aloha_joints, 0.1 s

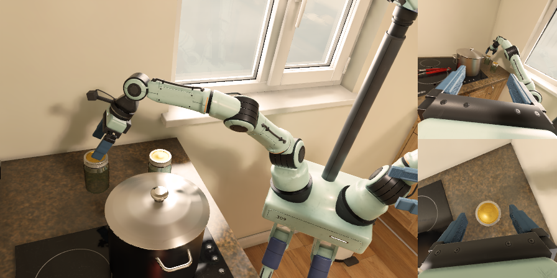R joints 9 33 -82 56 48 65 159, 311 -697 162, 28 -41 -87, -83 -57 0, 94. L joints -16 -11 -19 111 64 81 77, 282 88 329, 12 -99 -7, -99 -12 7, 94. Torso joints 301. Camera 1008 -166 811, -79 -22 -57, -36 92 13
[-0.278, -0.199, -0.330, 1.929, 1.122, 1.414, 1.347, 1.00, 0.164, 0.571, -1.437, 0.976, 0.836, 1.132, 2.775, 1.00, 0.301]

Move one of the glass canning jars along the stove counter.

[-0.278, -0.199, -0.330, 1.929, 1.122, 1.415, 1.347, 1.00, 0.166, 0.594, -1.411, 1.031, 0.854, 1.067, 2.748, 1.00, 0.301]
